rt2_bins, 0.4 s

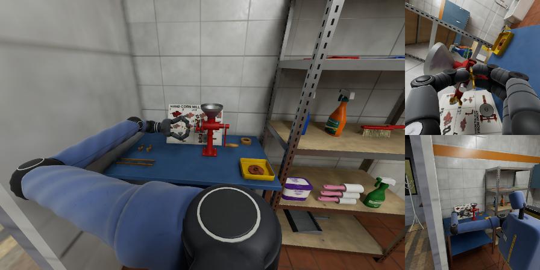R 367 -865 199, -98 -20 -3, -4 34 -94, 6, tips 0 -17 158, 15 9 159, -15 15 160. Base. Head -75 25. Camera 81 -95 551, 23 -87 -43, -97 -26 0

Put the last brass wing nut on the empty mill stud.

0 115 126 128 128 129 127 255 128 128 128 128 128 128 128 128 128 128 128 128 128 128
